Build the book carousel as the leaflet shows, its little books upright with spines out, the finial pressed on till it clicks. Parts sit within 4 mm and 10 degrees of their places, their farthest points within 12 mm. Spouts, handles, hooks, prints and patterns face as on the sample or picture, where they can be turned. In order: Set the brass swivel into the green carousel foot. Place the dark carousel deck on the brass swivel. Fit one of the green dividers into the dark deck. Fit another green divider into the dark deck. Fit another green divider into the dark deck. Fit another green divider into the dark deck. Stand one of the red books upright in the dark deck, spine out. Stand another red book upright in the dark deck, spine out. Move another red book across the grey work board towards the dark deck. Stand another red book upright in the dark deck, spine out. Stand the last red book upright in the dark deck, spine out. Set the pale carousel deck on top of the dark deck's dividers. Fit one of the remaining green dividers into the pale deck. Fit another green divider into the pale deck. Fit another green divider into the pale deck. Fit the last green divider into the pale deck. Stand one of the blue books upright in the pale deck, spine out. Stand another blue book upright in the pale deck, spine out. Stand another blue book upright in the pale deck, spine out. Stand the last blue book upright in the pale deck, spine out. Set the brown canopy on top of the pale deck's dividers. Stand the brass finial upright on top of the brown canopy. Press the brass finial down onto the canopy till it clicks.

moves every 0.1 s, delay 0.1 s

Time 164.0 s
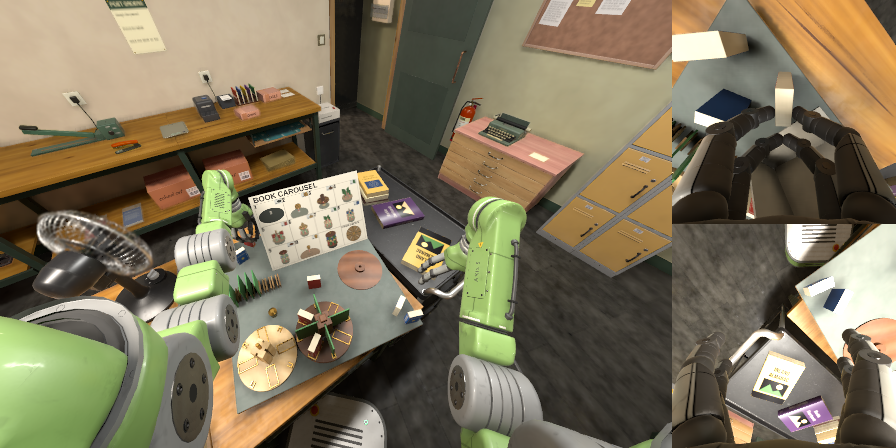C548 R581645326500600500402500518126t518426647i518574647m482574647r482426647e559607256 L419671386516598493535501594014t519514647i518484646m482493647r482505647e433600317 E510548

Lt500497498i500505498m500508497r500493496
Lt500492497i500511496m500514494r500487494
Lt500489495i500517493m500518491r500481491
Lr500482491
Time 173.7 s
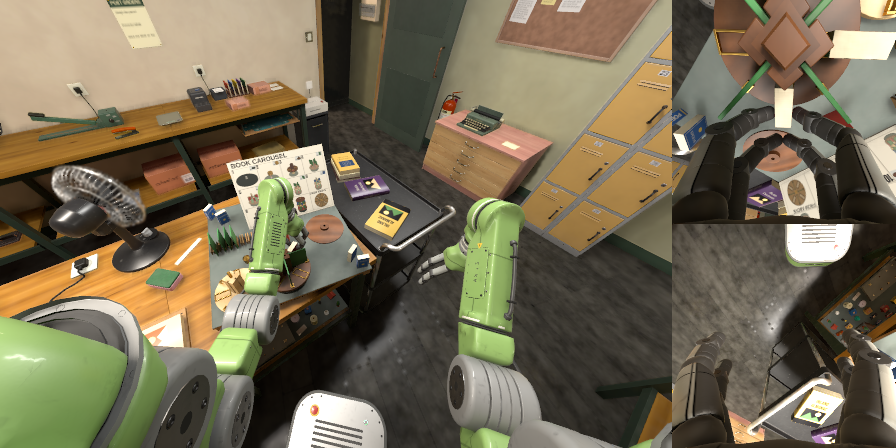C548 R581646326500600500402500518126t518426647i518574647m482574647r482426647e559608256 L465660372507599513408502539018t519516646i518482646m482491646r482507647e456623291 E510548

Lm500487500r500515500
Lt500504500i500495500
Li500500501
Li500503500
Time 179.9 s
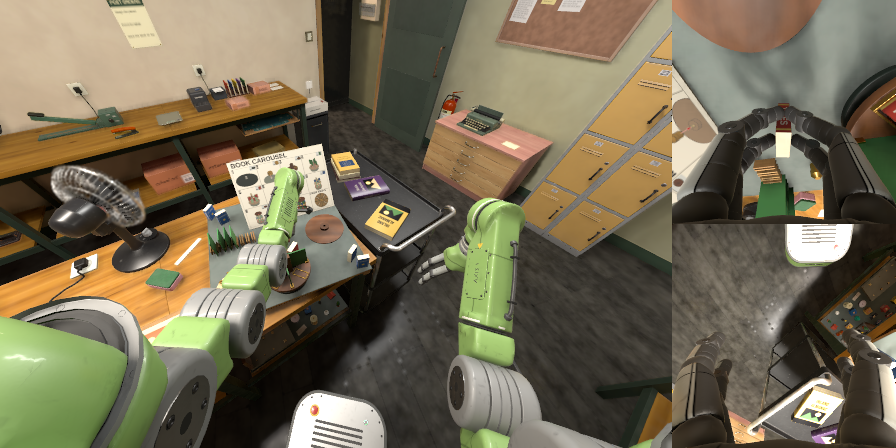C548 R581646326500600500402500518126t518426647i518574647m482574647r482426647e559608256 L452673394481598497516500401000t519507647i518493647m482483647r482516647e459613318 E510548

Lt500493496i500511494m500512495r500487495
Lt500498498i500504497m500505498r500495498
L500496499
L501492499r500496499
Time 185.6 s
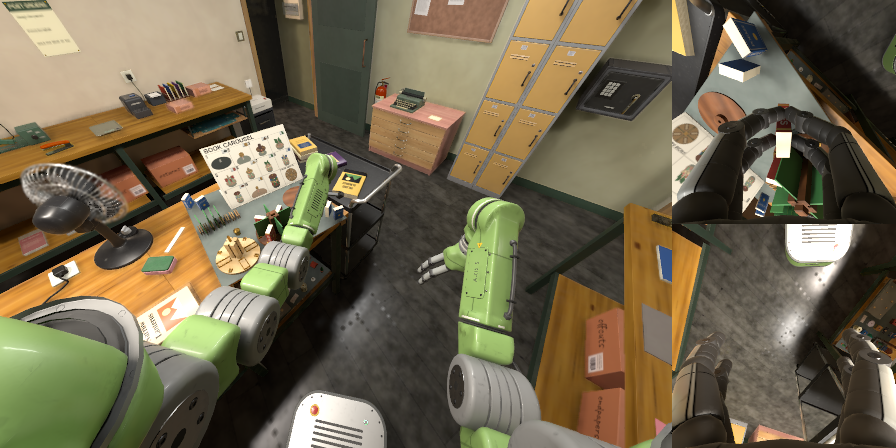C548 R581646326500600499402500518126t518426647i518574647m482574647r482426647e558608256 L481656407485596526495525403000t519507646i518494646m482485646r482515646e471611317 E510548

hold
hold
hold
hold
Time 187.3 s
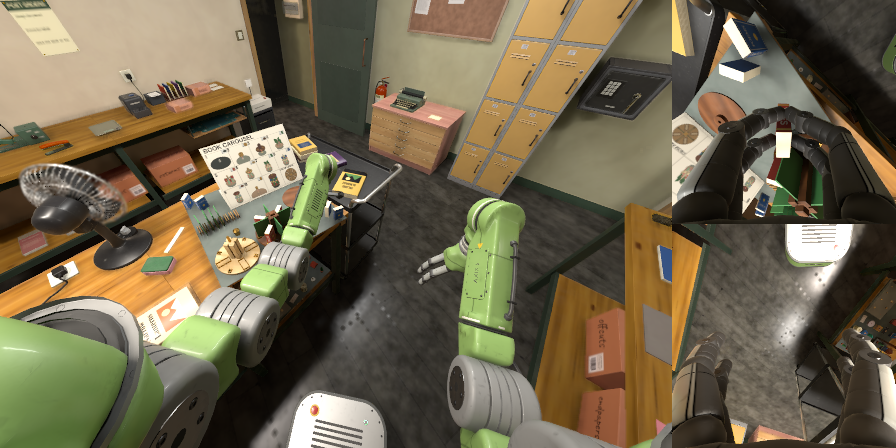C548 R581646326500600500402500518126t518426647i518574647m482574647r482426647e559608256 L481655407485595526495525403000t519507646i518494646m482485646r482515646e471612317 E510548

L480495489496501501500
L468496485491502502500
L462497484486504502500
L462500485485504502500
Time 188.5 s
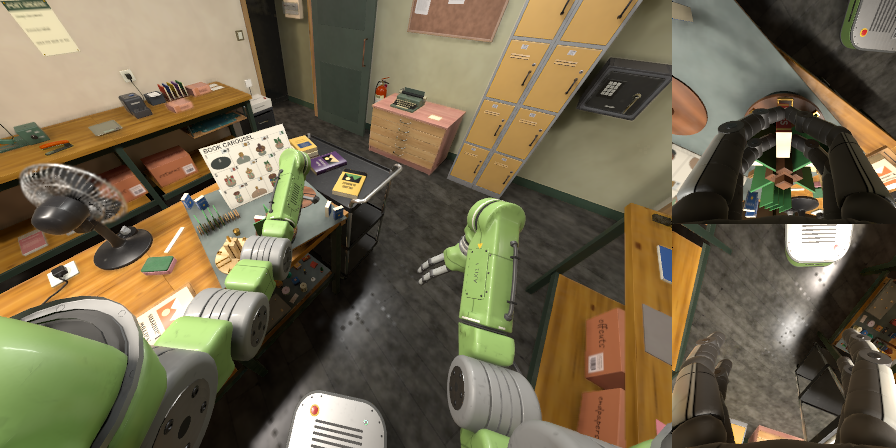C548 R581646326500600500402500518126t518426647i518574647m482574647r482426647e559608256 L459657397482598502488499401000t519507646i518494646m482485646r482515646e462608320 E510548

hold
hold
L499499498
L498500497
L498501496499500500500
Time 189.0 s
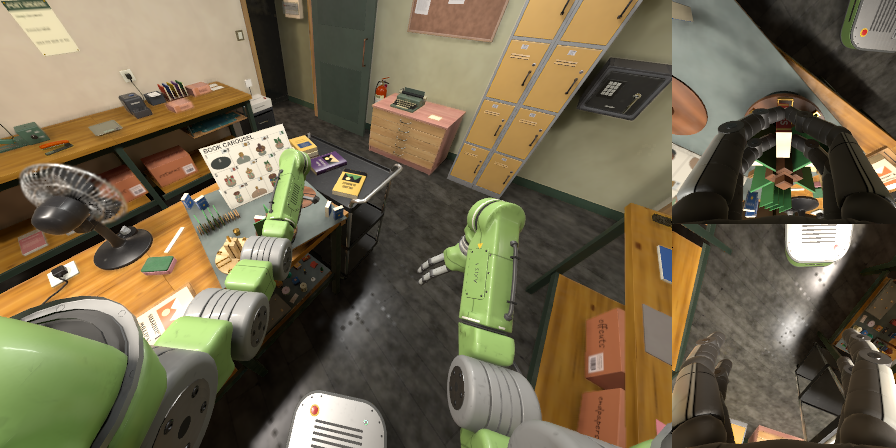C548 R581646326500600500402500518126t518426647i518574647m482574647r482426647e559608256 L459657397482598502488499401000t519507646i518494646m482485646r482515646e462609320 E510548

L499502497
L499503498
L500503499
L500503498
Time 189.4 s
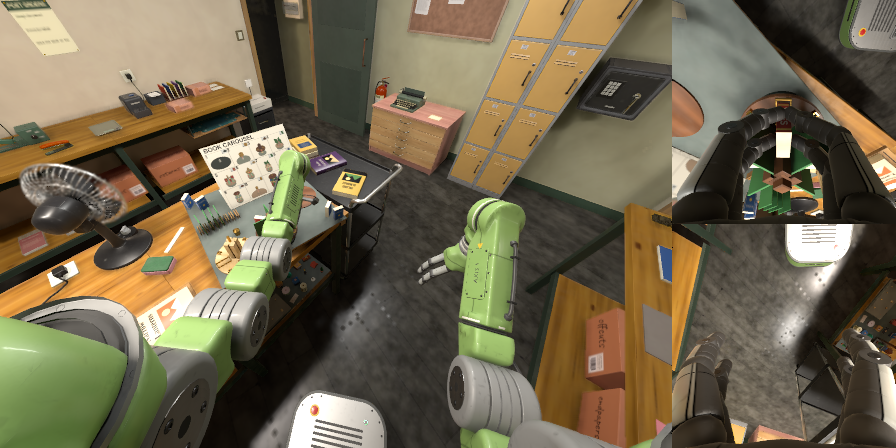C548 R581646326500600500402500518126t518426647i518574647m482574647r482426647e559608256 L458659397482598501488498401000t519507646i518494646m482485646r482515646e462609320 E510548

L500503498
L500504498
L500504499
hold
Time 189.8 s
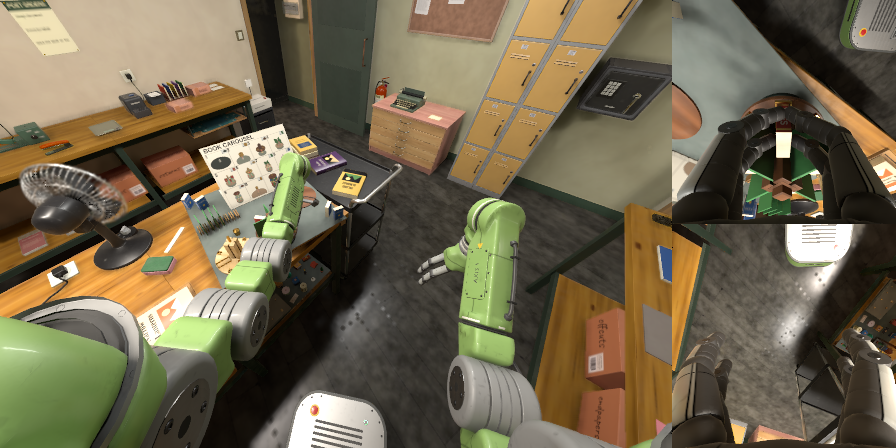C548 R581646326500600500402500518126t518426647i518574647m482574647r482426647e559608256 L459661397482598501488498401000t519507646i518494646m482485646r482515646e462609320 E510548

L500501498
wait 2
Li500503499
Lt500502500i500499500m500502500r500498499
Lt500508501i500492501m500498500r500502500
Lt500512501i500487501m500496501r500505501
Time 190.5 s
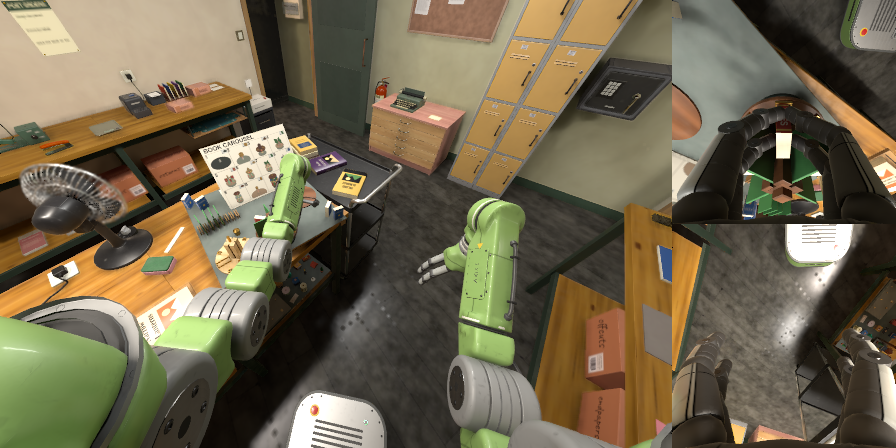C548 R581646326500600500402500518126t518426647i518574647m482574647r482426647e559608256 L459661397481598501488499401000t519508646i518493646m482485646r482515646e462609320 E510548

Lm500495500r500505500
Lt500506500i500492500r500504500
Lm500498500
hold
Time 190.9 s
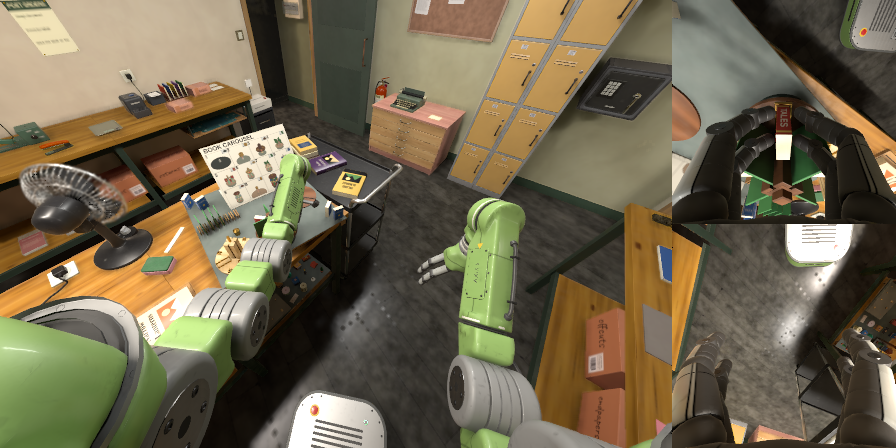C548 R581646326500600500402500518126t518426647i518574647m482574647r482426647e559608256 L459661397482598501488498401022t519519647i518481647m482480646r482520646e462610319 E510548

hold
hold
L499490499t500506500i500494500m500495500r500505500
L499482499t500511500i500489500m500489500r500511500
L499477498t500514500i500486500m500486500r500514500
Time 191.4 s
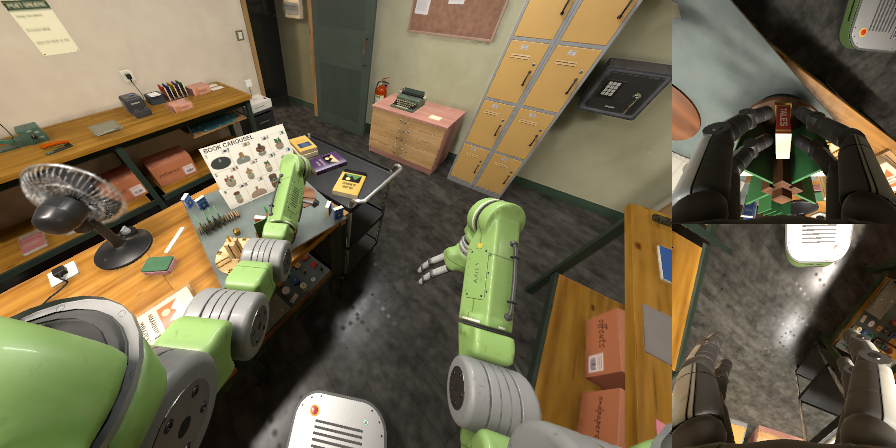C548 R581646326500600500402500518126t518426647i518574647m482574647r482426647e559608256 L458659397482598501488499401029t519523647i518478646m482478647r482522646e462608320 E510548

L498477497
L492477495t500505500
L484479492m500498500r500502500
L471482489500500498500
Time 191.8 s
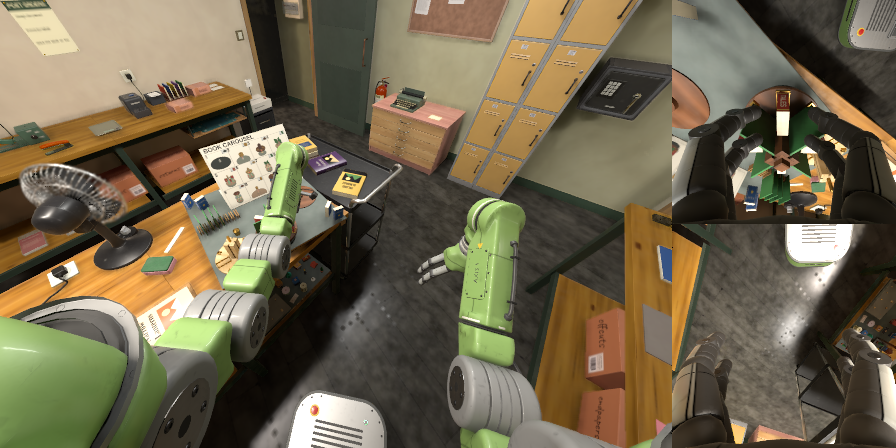C548 R581646326500600500402500518126t518426647i518574647m482574647r482426647e559608256 L456650396482598501487499401053t519535647i518466647m482466647r482534646e460606320 E510548

L460484485500499496500
L453488483500498494500
L451492482499498494500
L451499480499499494500e472496488
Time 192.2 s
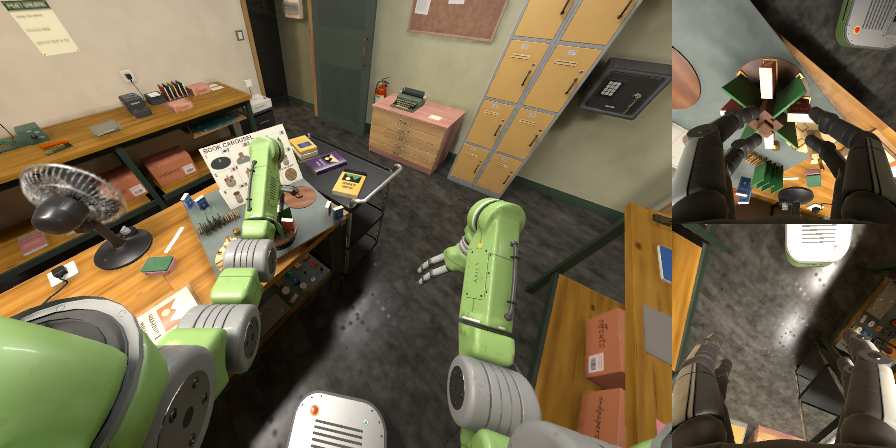C548 R581646326500600500402500518126t518426647i518574647m482574647r482426647e559608256 L439644390488599502489500401053t519535647i518465646m482466647r482534647e449607316 E510548

L452504479499499494500e472496485
L453506477500498494500e474499485
L455504477500498495500e475502487
L460504478500499497500
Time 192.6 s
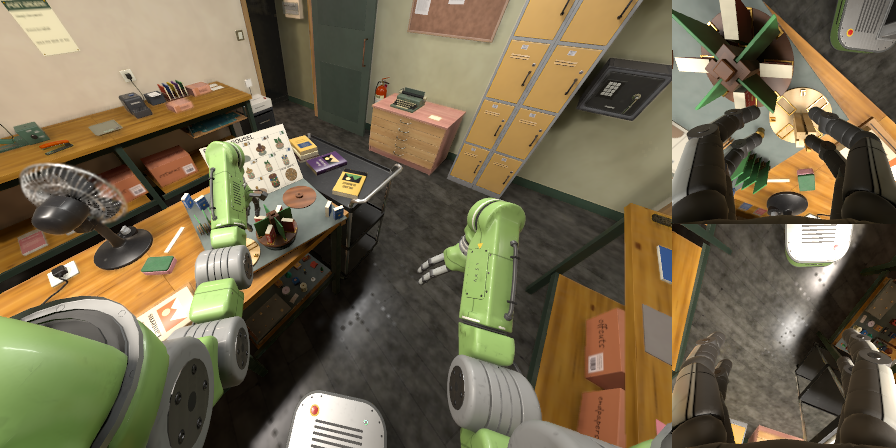C548 R581646326500600500402500518126t518426647i518574647m482574647r482426647e559608256 L422645383496600501491500400053t519535647i518465646m482466647r482534647e440607310 E510548

L466504481
L476504486
L485504490499500500500
L493505495
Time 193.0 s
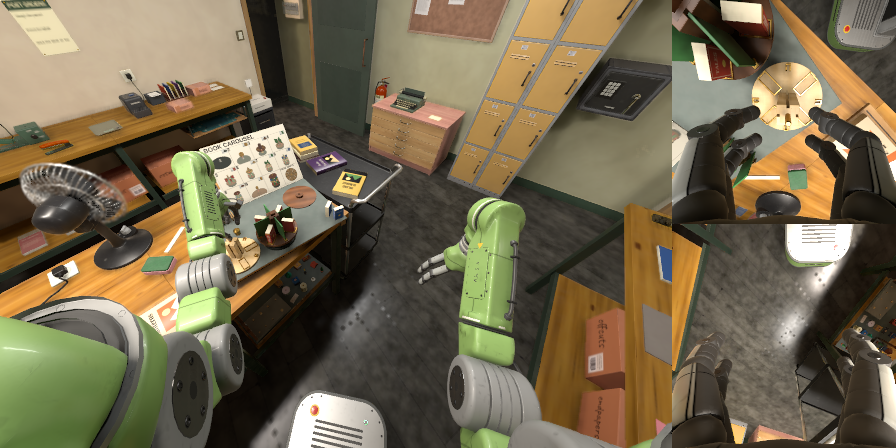C548 R581645326500600500402500518126t518426647i518574647m482574647r482426647e559608256 L406648375500600501492501400053t519535647i518465646m482466647r482534647e433609306 E510548

L498505498
L500503499
hold
L501499498
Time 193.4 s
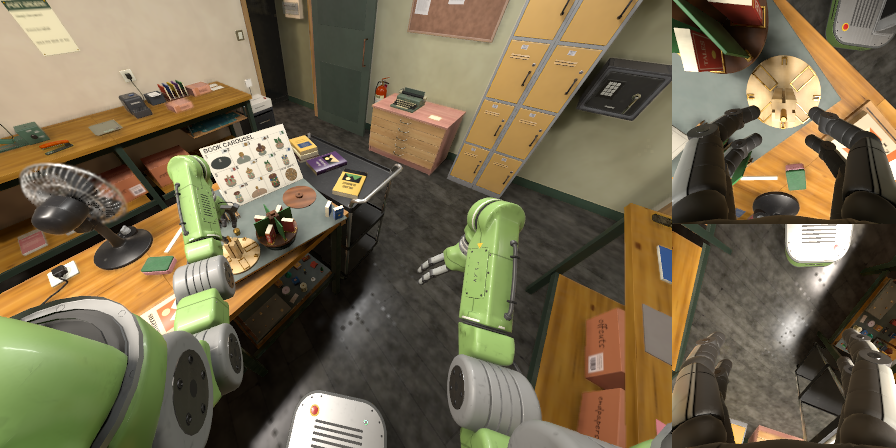C548 R581646326500600500402500518126t518426647i518574647m482574647r482426647e559608256 L405650374500600500491500400053t519535647i518465646m482466647r482534647e432610305 E510548

hold
hold
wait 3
L502499499
hold
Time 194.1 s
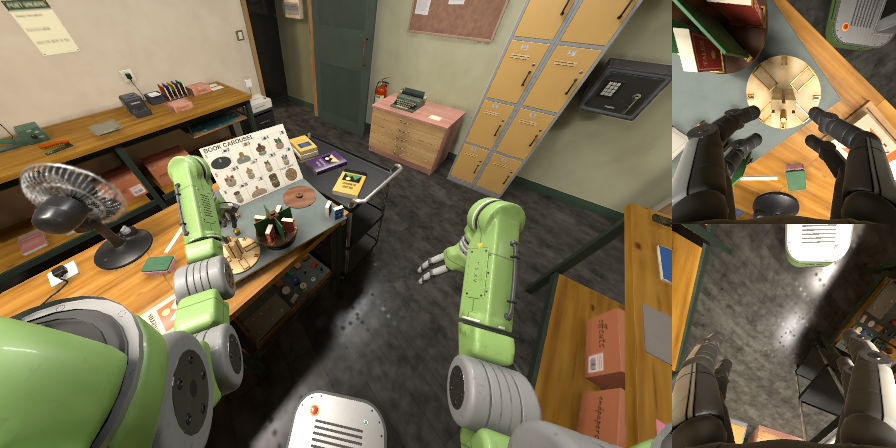C548 R581645326500600500402500518126t518426647i518574647m482574647r482426647e559608256 L405650374500600500491500400053t519535647i518465646m482466647r482534647e432610305 E510548

hold
hold
L500503499
L500508499
L500515499
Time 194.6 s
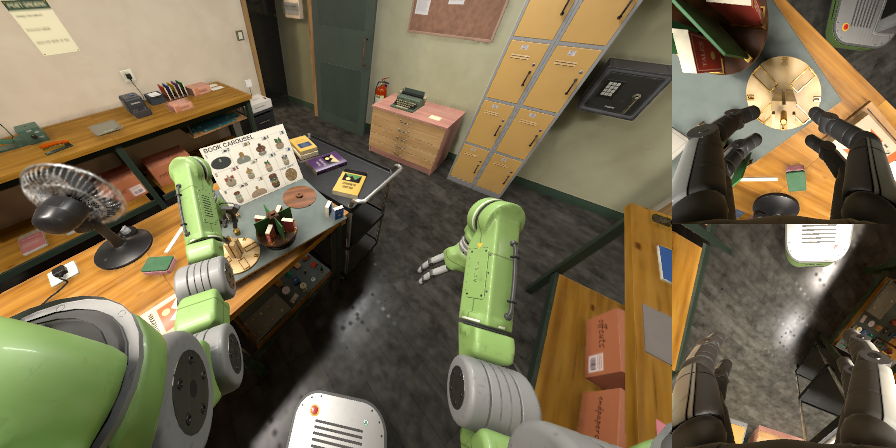C548 R581645326500600500402500518126t518426647i518574647m482574647r482426647e559608256 L405652375500600500491500400053t519535647i518465646m482466647r482534647e432611305 E510548

L500520499
L501522498501500500500
L501522498
L501520498
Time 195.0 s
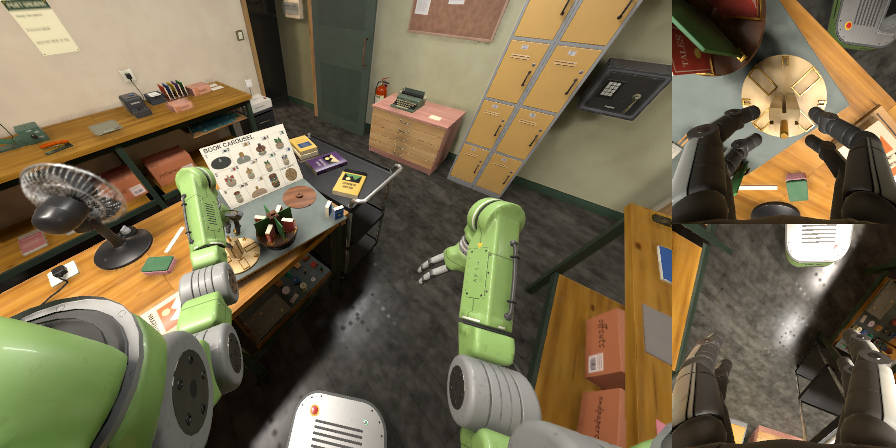C548 R581645326500600500402500518126t518426647i518574647m482574647r482426647e559608256 L405660374500600500491500400053t519535647i518465646m482466647r482534647e433615305 E510548

L500514499
L500507499
hold
hold
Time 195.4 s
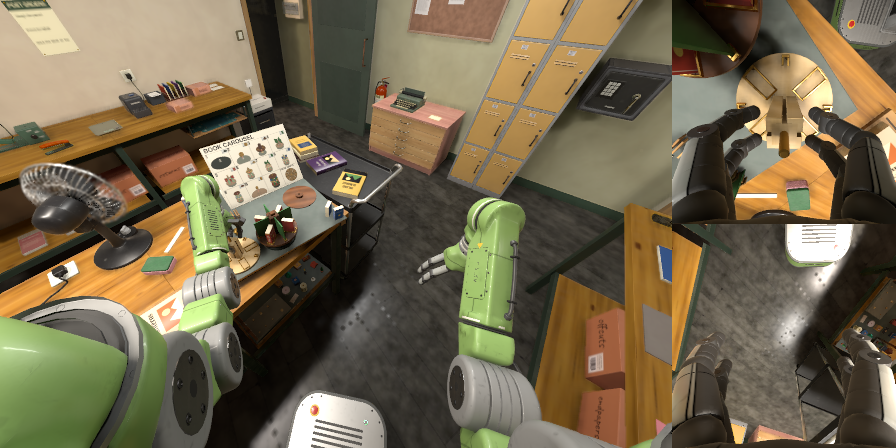C548 R581645326500600500402500518126t518426647i518574647m482574647r482426647e559608256 L405665375500600501491501400053t519535647i518465646m482466647r482534647e433618304 E510548

hold
Lt500497500i500503500m500503500r500497500
Lt500495500i500505500m500505500r500495500
Lt500495500
Lt500494500i500505500m500505500r500495500
Lt500494500i500505500m500505500r500495500
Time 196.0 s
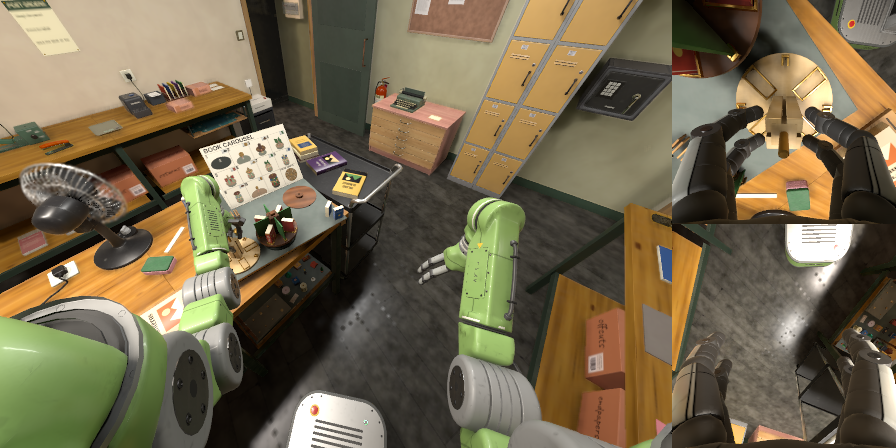C548 R581645326500600500402500518126t518426647i518574647m482574647r482426647e559608256 L405665375500600501491501400043t519529647i518470647m482470647r482530647e433618304 E510548

Lt500494500i500505500m500505500r500495500
Lt500494500i500505500m500505500r500495500
Lt500500499i500505500m500505500r500495500
Lt500493498i500508498m500508498r500492498
Lt500481493i500525491m500525491r500476491
Lt500470487i500539480m500539480r500461480
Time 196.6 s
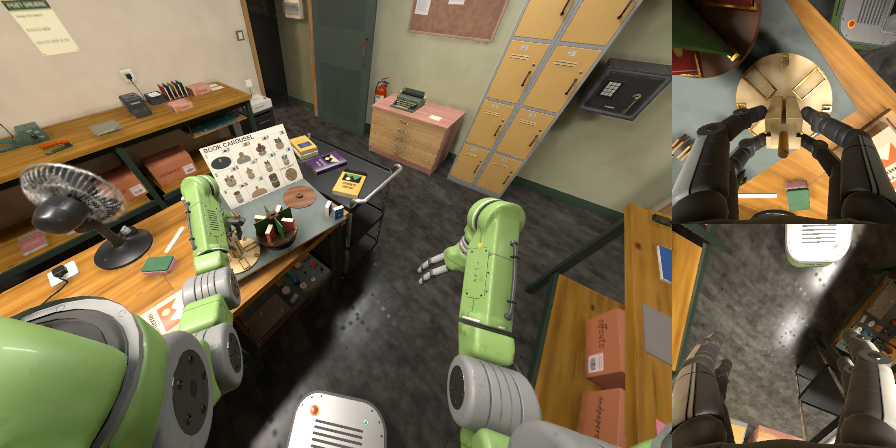C548 R581645326500600500402500518126t518426647i518574647m482574647r482426647e559608256 L405665375500600501491501400033t519524647i518475646m482475646r482524646e433618304 E510548

Lt500468484i500543476m500543476r500457476
L501497499i500543477r500458478
L501488499500501500500t500469485m500542477r500459478
L501478498500503500500
L500468498501505500500
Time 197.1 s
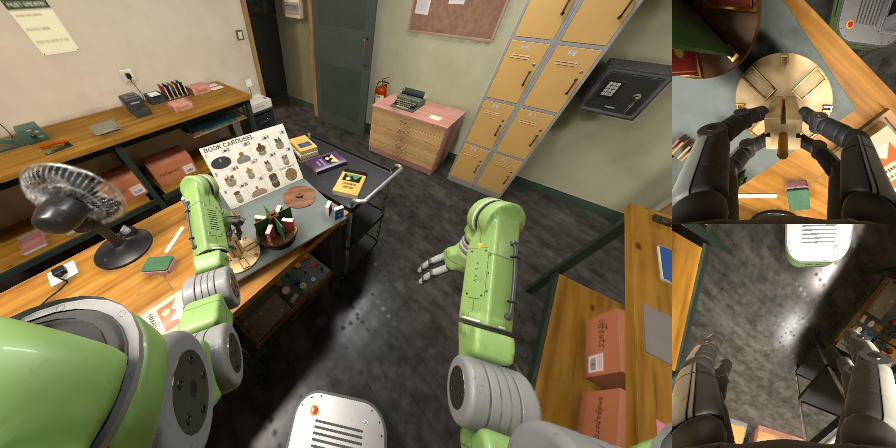C548 R581645326500600500402500518126t518426647i518574647m482574647r482426647e559608256 L405662374500600500489500401031t519523646i518475646m482476646r482523646e433617303 E510548

L500462495500507500500
L498456493500510500500
L497455490500511500500e498467498
L498456488500512500500e500461494
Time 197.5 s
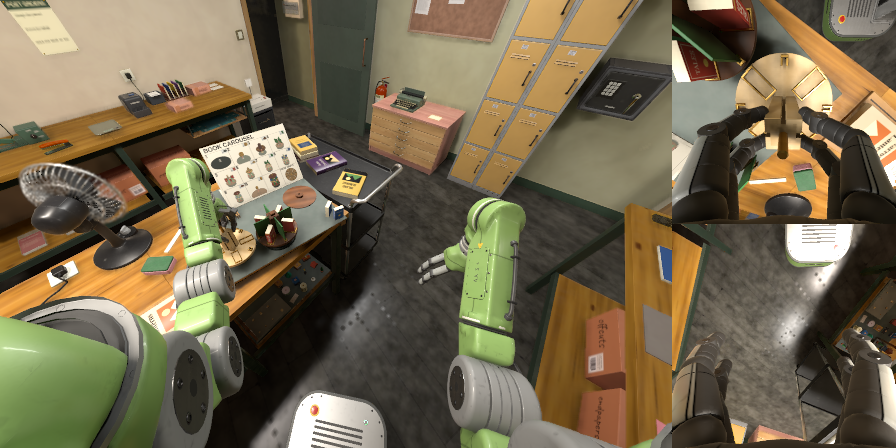C548 R581645326500600500402500518126t518426647i518574647m482574647r482426647e559608256 L404646372500600501477501403031t519523646i518475646m482476646r482523646e432607303 E510548

L500459488500512500500e502461493
L504465492500511500500e503466496
L509472498499510501500e505472500
L518478508499510501500e507475507
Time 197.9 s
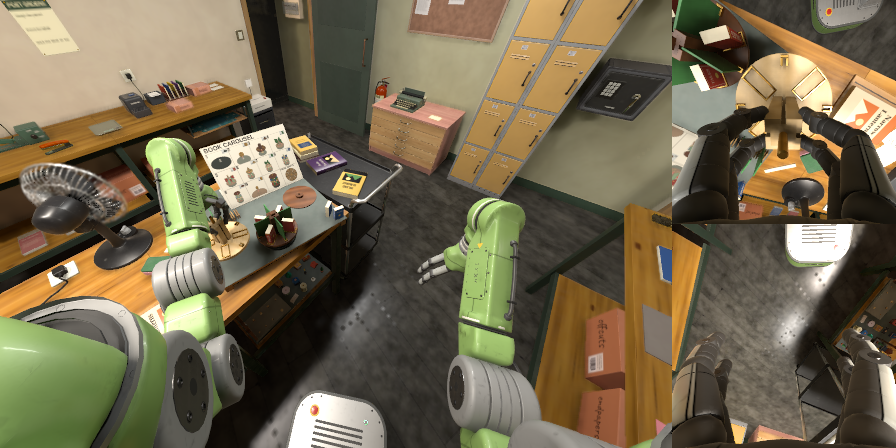C548 R581645326500600500402500518126t518426647i518574647m482574647r482426647e559608256 L405633370500600501461500408031t519523646i518475646m482476646r482523646e433594301 E510548

L526480517500512500500e509479513
L533482525500514500500e511482519
L537484529500516500500
L539487531500517500500
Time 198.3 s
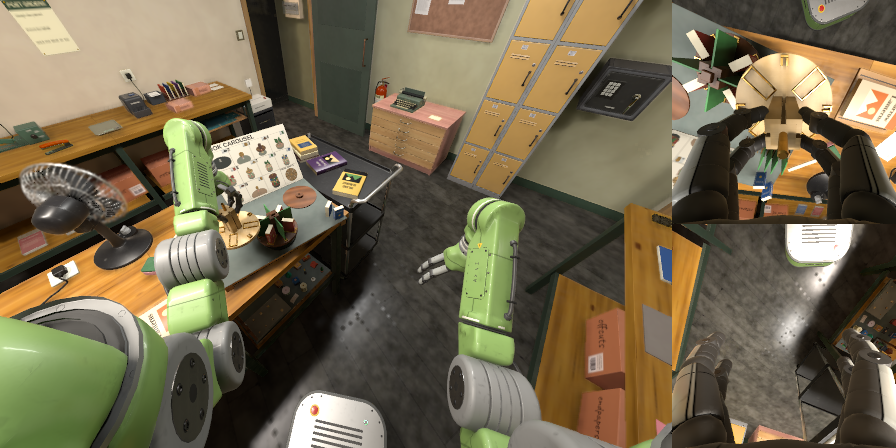C548 R581646326500600500402500518126t518426647i518574647m482574647r482426647e559608256 L418627379499600500443499418031t519523646i518475646m482476646r482523646e438586308 E510548

L539488532501517500500
L538490531501515500500
L537491529501513500500
L531493523501510500500
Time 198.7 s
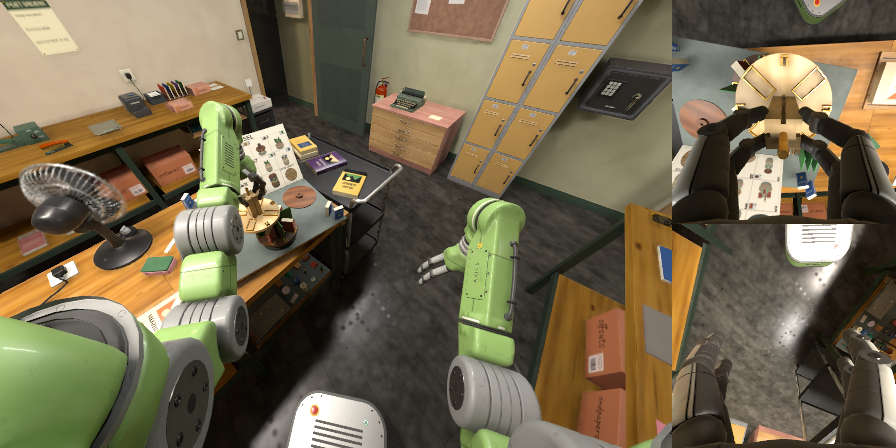C548 R581646326500600500402500518126t518426647i518574647m482574647r482426647e559608256 L431624392499600499428499431031t519523646i518475646m482476646r482523646e443581316 E510548

L525495516501508500500
L516499509501505500500
L509502503
L502503500501501500500
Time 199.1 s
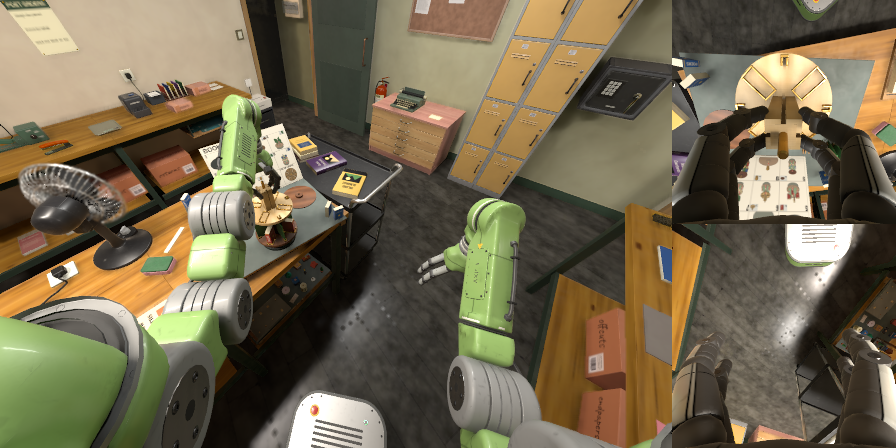C548 R581646325500600500402500518126t518426647i518574647m482574647r482426647e559608255 L441624399499600499421499438031t519523646i518475646m482476646r482523646e448578323 E510548

L501504498
hold
hold
hold
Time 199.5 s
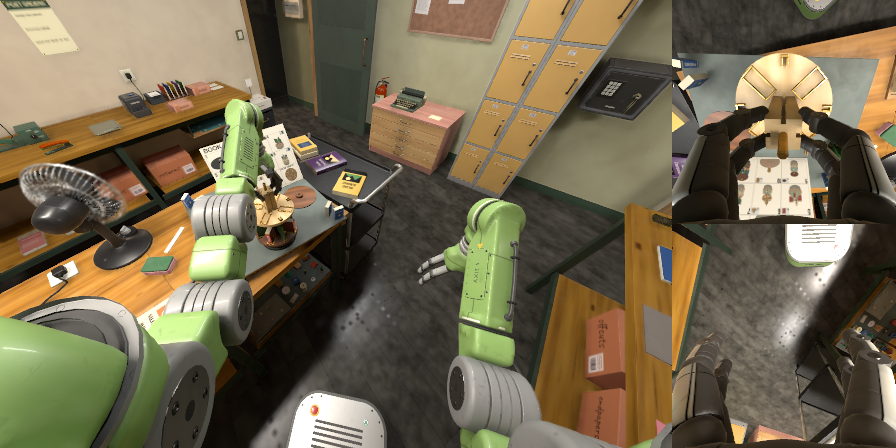C548 R581646325500600500402500518126t518426647i518574647m482574647r482426647e559608255 L441626399499600500421499439031t519523646i518475646m482476646r482523646e448580323 E510548

hold
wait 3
L500496496
hold
hold
